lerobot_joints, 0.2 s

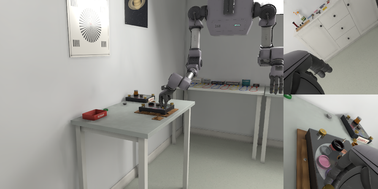R joints 3 -2 71 -31 -99 131, 334 -351 60, -1 -1 -100, -62 -78 2, 17, tips 15 30 125, 22 61 125, 5 63 125, -12 43 56, -28 40 51. L joints -30 4 133 2 -66 3, 310 280 215, 0 0 -100, -100 0 0, 96, tips 15 12 123, 26 -105 124, 5 -107 125, -16 -106 122, -40 -102 103. Torso joints 677. Base. Camera 1770 181 434, -88 -43 -19, -43 90 0
{"right_j1.pos": 3.4, "right_j2.pos": -2.4, "right_j3.pos": 70.6, "right_j4.pos": -31.3, "right_j5.pos": -99.1, "right_j6.pos": 131.3, "right_grip.pos": 17, "right_thumb_x.pos": 14.5, "right_thumb_y.pos": 30.2, "right_thumb_z.pos": 125.0, "right_index_x.pos": 21.7, "right_index_y.pos": 60.9, "right_index_z.pos": 125.1, "right_middle_x.pos": 5.0, "right_middle_y.pos": 62.8, "right_middle_z.pos": 125.1, "right_ring_x.pos": -11.8, "right_ring_y.pos": 43.0, "right_ring_z.pos": 55.8, "right_little_x.pos": -27.8, "right_little_y.pos": 40.4, "right_little_z.pos": 50.8, "left_j1.pos": -29.8, "left_j2.pos": 3.5, "left_j3.pos": 133.2, "left_j4.pos": 1.5, "left_j5.pos": -66.3, "left_j6.pos": 2.6, "left_grip.pos": 100, "left_thumb_x.pos": 15.0, "left_thumb_y.pos": 12.1, "left_thumb_z.pos": 123.0, "left_index_x.pos": 25.9, "left_index_y.pos": -105.4, "left_index_z.pos": 124.4, "left_middle_x.pos": 5.0, "left_middle_y.pos": -106.7, "left_middle_z.pos": 125.0, "left_ring_x.pos": -16.1, "left_ring_y.pos": -106.2, "left_ring_z.pos": 121.7, "left_little_x.pos": -39.7, "left_little_y.pos": -102.0, "left_little_z.pos": 103.2, "t1.pos": 677.2, "forward.pos": 0.0, "left.pos": 0.0, "turn_left.pos": 0.0}

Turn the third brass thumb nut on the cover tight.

{"right_j1.pos": 0.8, "right_j2.pos": -3.2, "right_j3.pos": 73.2, "right_j4.pos": -35.1, "right_j5.pos": -95.3, "right_j6.pos": 124.7, "right_grip.pos": 18, "right_thumb_x.pos": 14.4, "right_thumb_y.pos": 30.9, "right_thumb_z.pos": 123.8, "right_index_x.pos": 21.7, "right_index_y.pos": 62.1, "right_index_z.pos": 125.1, "right_middle_x.pos": 5.0, "right_middle_y.pos": 64.1, "right_middle_z.pos": 125.0, "right_ring_x.pos": -11.7, "right_ring_y.pos": 41.5, "right_ring_z.pos": 56.1, "right_little_x.pos": -27.7, "right_little_y.pos": 38.9, "right_little_z.pos": 51.3, "left_j1.pos": -29.9, "left_j2.pos": 3.5, "left_j3.pos": 133.2, "left_j4.pos": 1.5, "left_j5.pos": -66.3, "left_j6.pos": 2.6, "left_grip.pos": 100, "left_thumb_x.pos": 15.0, "left_thumb_y.pos": 12.0, "left_thumb_z.pos": 123.1, "left_index_x.pos": 25.9, "left_index_y.pos": -105.4, "left_index_z.pos": 124.4, "left_middle_x.pos": 5.0, "left_middle_y.pos": -106.5, "left_middle_z.pos": 125.1, "left_ring_x.pos": -16.1, "left_ring_y.pos": -106.3, "left_ring_z.pos": 121.7, "left_little_x.pos": -39.7, "left_little_y.pos": -102.0, "left_little_z.pos": 103.2, "t1.pos": 677.2, "forward.pos": 0.0, "left.pos": -0.1, "turn_left.pos": 0.0}
